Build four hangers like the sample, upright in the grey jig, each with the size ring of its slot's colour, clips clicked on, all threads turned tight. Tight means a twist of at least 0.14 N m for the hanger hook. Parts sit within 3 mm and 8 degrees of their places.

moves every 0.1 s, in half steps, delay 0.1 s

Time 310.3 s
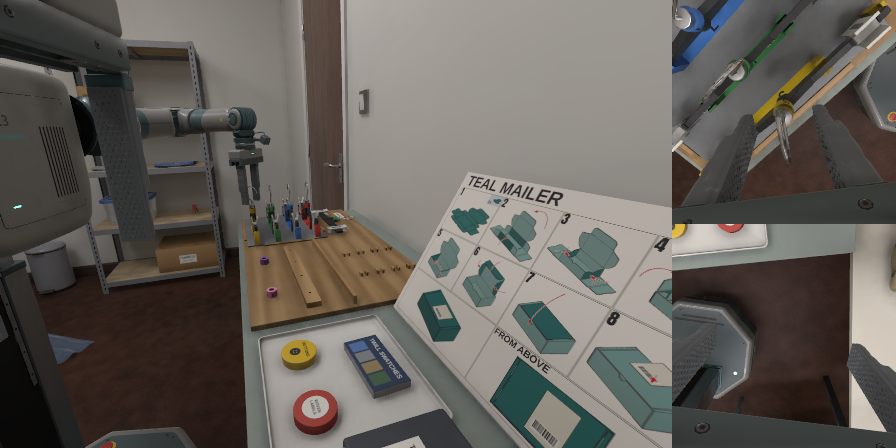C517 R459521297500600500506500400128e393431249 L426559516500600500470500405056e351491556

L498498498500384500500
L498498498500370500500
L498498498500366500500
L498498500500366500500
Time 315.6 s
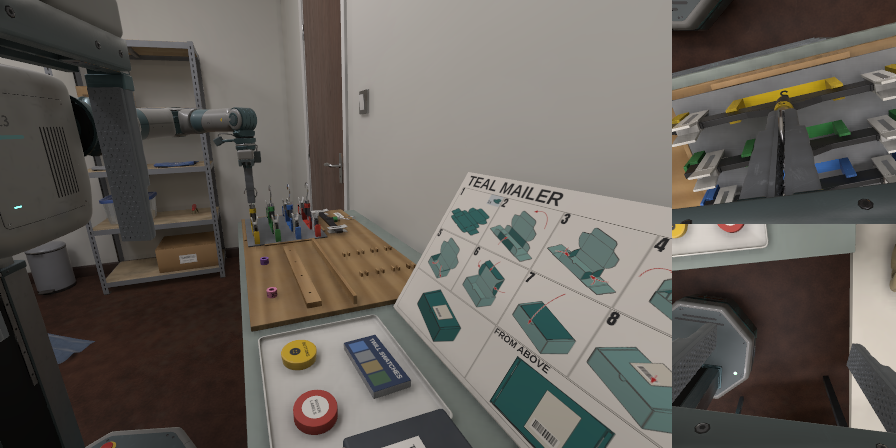C517 R459521297500600500506500400128e392431249 L426559516500600500489500599003e351491556

L500498498500640500500
L498498498500642500500
L498498498500636500500
L498498498500612500500
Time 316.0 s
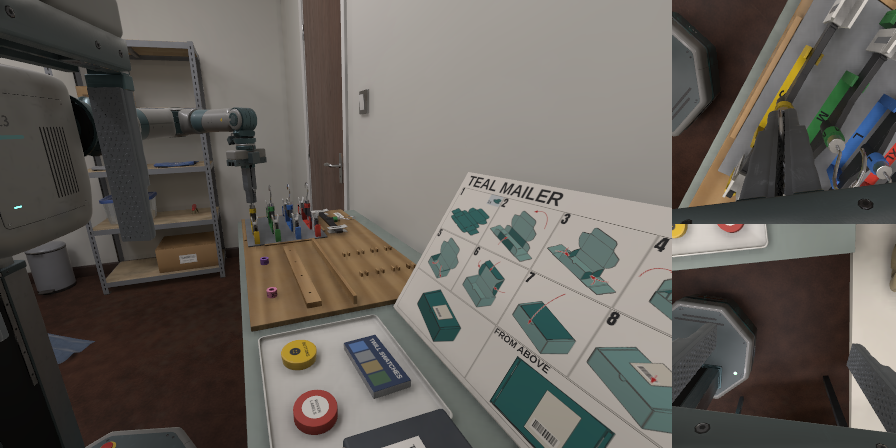C517 R459521297500600500506500400128e392431249 L426559516500600500564500577003e352491556

L498498498500580500500
L498498498500546500500
hold
hold
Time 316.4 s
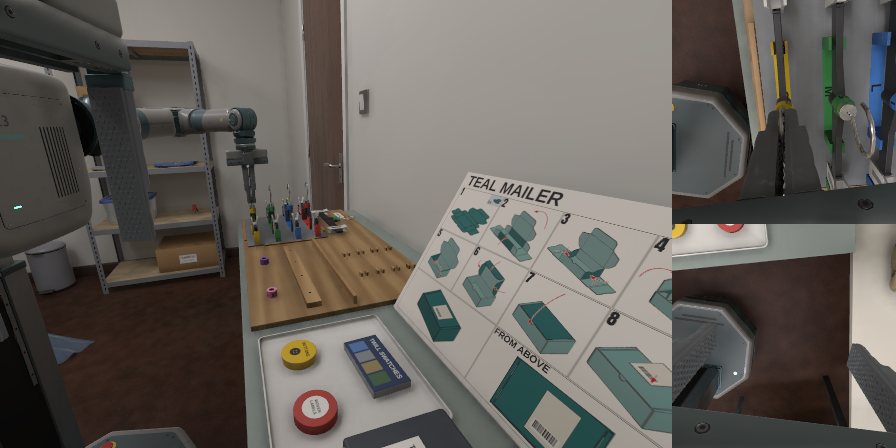C517 R459521297500600500506500400128e392431249 L426559516500600500594500534003e352491556

hold
hold
L498498498500502500519
hold
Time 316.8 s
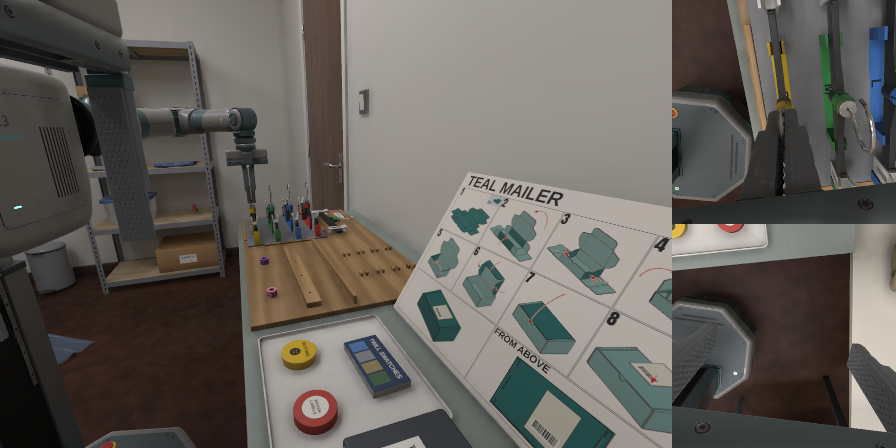C517 R459521297500600500506500400128e392431249 L426559516500600500595500531003e352491556

hold
hold
L498488498
L498470498
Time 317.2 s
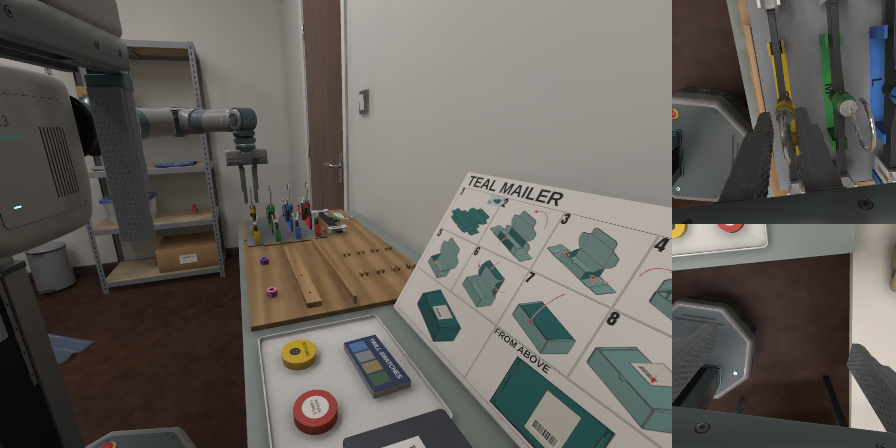C517 R459521297500600500506500400128e392431249 L426559515500600500595500530022e352491556

L498442498
L500414500
L502394498
L505378495
